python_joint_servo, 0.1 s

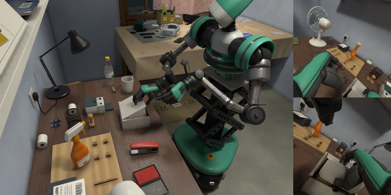R joints 54 17 -64 98 -12 -83 76, 598 -9 120, 43 -4 -90, 88 -19 43, 48, tips 15 16 124, 24 78 125, 6 79 125, -10 40 66, -21 39 60. L joints 29 33 -34 130 -10 -78 116, 554 116 233, 69 -50 -52, -62 -78 -8, 9, tips 15 -29 124, 15 -64 126, 7 -43 74, -10 -40 66, -22 -39 60. Torso joints 212. Base. Camera 966 831 821, -35 -73 -58, -90 43 0
right.servo_j([0.938, 0.301, -1.118, 1.711, -0.215, -1.450, 1.318])
right.gripper.move(0.048)
right.move_thumb(0.015, 0.016, 0.124)
right.move_index(0.024, 0.078, 0.125)
right.move_middle(0.006, 0.079, 0.125)
right.move_ring(-0.010, 0.040, 0.066)
right.move_little(-0.021, 0.039, 0.060)
left.servo_j([0.511, 0.585, -0.600, 2.276, -0.174, -1.356, 2.031])
left.gripper.move(0.009)
left.move_thumb(0.015, -0.029, 0.124)
left.move_index(0.015, -0.064, 0.126)
left.move_middle(0.007, -0.043, 0.074)
left.move_ring(-0.010, -0.040, 0.066)
left.move_little(-0.022, -0.039, 0.060)
torso.move(0.212)
base.move(0.000, 0.000, 0.000)

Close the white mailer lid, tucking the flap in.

right.servo_j([0.926, 0.305, -1.134, 1.712, -0.253, -1.439, 1.343])
right.gripper.move(0.033)
right.move_thumb(0.016, 0.019, 0.125)
right.move_middle(0.006, 0.076, 0.125)
right.move_little(-0.021, 0.039, 0.059)
left.servo_j([0.639, 0.578, -0.582, 2.317, 0.028, -1.534, 1.838])
left.gripper.move(0.010)
